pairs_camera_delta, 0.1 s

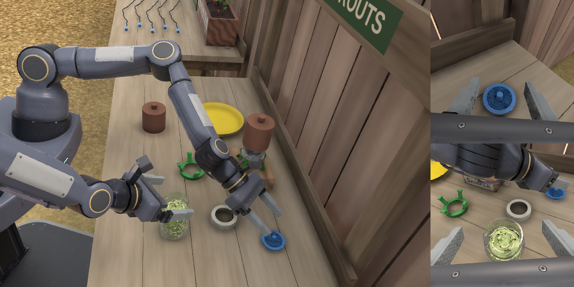R -99 123 820, 59 12 79, 62 55 -55, 110. L 141 194 884, 67 74 2, -53 49 -69, 62. Camera 764, 12 -76 -63

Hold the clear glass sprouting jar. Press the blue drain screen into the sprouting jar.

R: position x=+1 y=+6 z=+9 rotation rx=+2.3 ry=+1.9 rz=-1.8 | L: position x=+1 y=+7 z=+4 grip=-15
